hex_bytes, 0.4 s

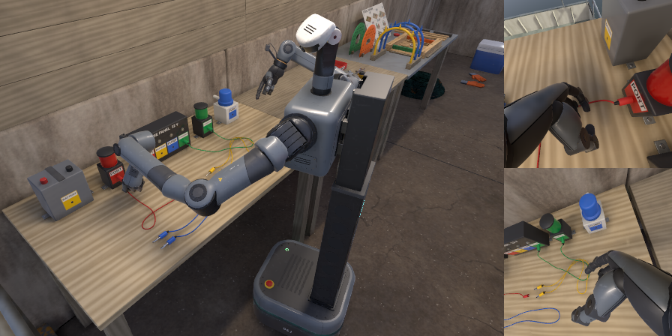R 53 657 1393, -28 52 -81, -35 73 59, 49, tips 17 2 124, 28 91 125, 6 44 75, -13 40 67. L -446 842 990, -6 83 55, 40 -49 78, 13, tips 19 -26 108, 26 -67 109, 6 -44 75, -13 -40 66. Base. Camera 898, 0 61 79, 100 0 0

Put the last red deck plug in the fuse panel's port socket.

7F97F47FA8008008007F080080080080080080080080080080080080056894A7136E1781C76DD380080080080380E8018008008008008008007FF800803
